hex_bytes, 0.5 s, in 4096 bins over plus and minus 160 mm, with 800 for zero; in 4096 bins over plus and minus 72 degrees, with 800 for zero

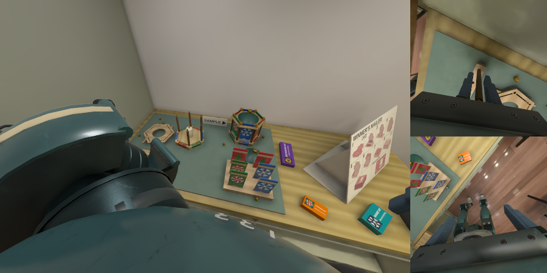R 307 195 25, 0 100 0, 67 0 -74, 110. L -415 511 489, 0 100 -1, 3 1 100, 25. Base. Head 48 44. Camera 593, 0 69 72, 100 0 0

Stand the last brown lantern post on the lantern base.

800800800800800800000804802800800800800FFF800800800800800
